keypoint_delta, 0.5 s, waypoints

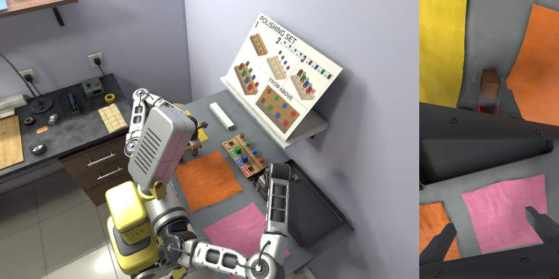R 217 913 432, 0 100 0, 48 0 -88, 110. L -84 1064 788, 6 100 3, 46 0 -89, 25. Base. Camera 1881, 0 78 63, 100 1 0

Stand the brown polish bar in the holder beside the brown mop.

R500500500 L503483501498500504502500496 B500500500
